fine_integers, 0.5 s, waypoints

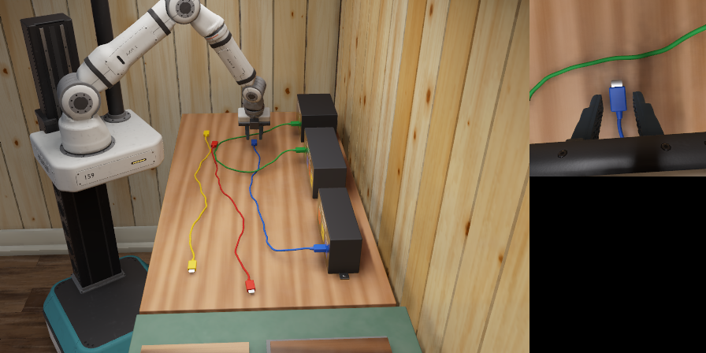R 116 577 35, -29 18 -94, 54 84 -1, 35. Base. Camera 1619 -412 935, -71 49 -51, 57 82 0
11556,57699,3521,-7892,-26931,-1278,3464,0,0,0

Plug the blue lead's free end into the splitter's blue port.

11641,57698,1856,-7889,-26930,-1293,3464,12,0,2
